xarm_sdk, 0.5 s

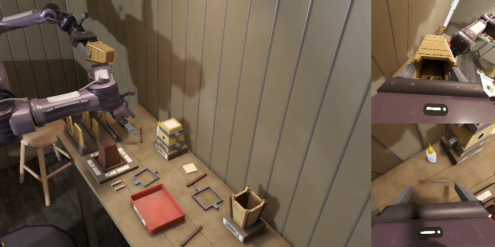R 574 -60 74, 46 -21 -86, -43 -90 -1, 110. L 534 174 318, 21 -89 -40, -91 -33 26, 80. Base. Camera -15 -1230 1037, 48 65 -59, 82 -57 4
right.set_servo_cartesian([573.6, -59.6, 73.7, -179.0, -30.5, -26.2])
right.set_gripper_position(850)
left.set_servo_cartesian([534.4, 174.3, 317.6, 147.4, -61.6, -40.7])
left.set_gripper_position(620)
base.move(0.0, 0.0, 0.0)

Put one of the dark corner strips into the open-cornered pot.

right.set_servo_cartesian([581.8, -56.0, 53.8, -180.2, -30.0, -28.6])
left.set_servo_cartesian([533.9, 179.8, 318.6, 147.4, -61.6, -40.8])
left.set_gripper_position(523)
base.move(-0.1, 0.1, 0.0)
